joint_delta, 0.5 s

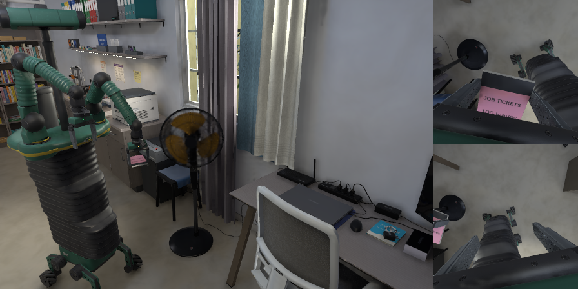R joints -11 -1 2 125 0 57 13, 358 -128 1206, 0 0 -100, 0 -100 0, 110. L joints -25 45 -22 111 16 37 138, 419 179 980, -16 13 -98, -59 -80 0, 99. Torso joints 797. Base. Camera 1605 -1053 1740, -42 83 -37, 89 45 0

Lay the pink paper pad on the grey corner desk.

R500501500500500500500500 L500501499499499502500490 B644495527
